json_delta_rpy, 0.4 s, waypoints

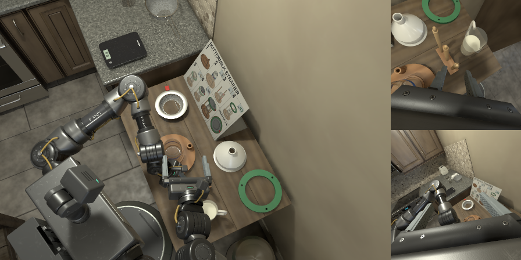R 385 -110 646, 54 79 -29, 78 -60 -18, 110. L 398 -71 211, 24 -42 -87, -86 -50 0, 42. Base. Camera 193 -335 1592, 27 27 -92, 75 -66 3

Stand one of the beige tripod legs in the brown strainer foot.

{"right": {"position": {"x": 0.7, "y": 0.3, "z": -0.1}}, "left": {"position": {"x": 15.0, "y": -24.1, "z": -50.8}, "rotation": {"roll": -0.1, "pitch": -0.1, "yaw": 0.0}}, "base": {"forward": 0.1, "left": 0.0, "turn_left": 0.0}}
